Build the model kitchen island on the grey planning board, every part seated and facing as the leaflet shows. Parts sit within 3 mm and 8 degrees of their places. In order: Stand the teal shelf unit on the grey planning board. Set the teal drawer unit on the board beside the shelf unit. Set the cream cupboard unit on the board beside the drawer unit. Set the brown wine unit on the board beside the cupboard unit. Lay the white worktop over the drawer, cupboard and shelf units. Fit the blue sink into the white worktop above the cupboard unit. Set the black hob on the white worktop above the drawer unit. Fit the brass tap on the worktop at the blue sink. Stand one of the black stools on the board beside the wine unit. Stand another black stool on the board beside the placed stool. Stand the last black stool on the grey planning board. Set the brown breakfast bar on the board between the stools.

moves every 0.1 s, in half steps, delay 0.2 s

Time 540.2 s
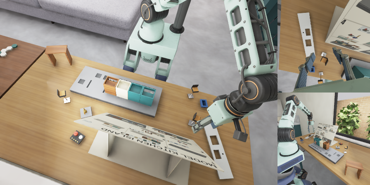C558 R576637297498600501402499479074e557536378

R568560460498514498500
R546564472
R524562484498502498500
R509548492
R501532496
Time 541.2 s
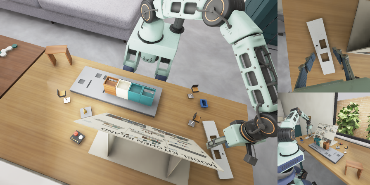C558 R595658286500600500400500494074e569560364

R503518493
R501520496
R502514498
R500510500
R500504500
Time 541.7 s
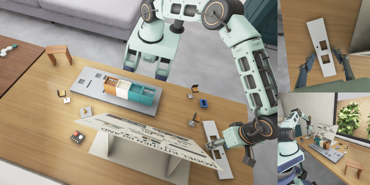C558 R596661285500600500400500494074e569563363

hold
R500498500498500500479
hold
hold
hold
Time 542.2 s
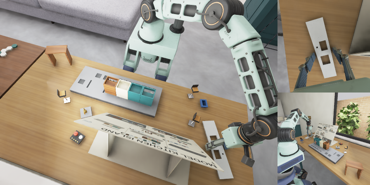C558 R596662285500600500400500494071e569563363

hold
hold
R500500500502500500494
hold
hold
hold
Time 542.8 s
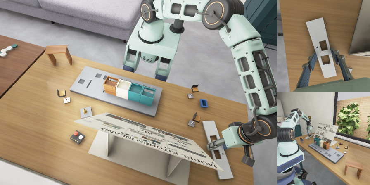C558 R596662285499600500400499494058e569563363

hold
R500486500
R500466500
R500440498e498478513
R500422500e497472517
R499406506e493464519
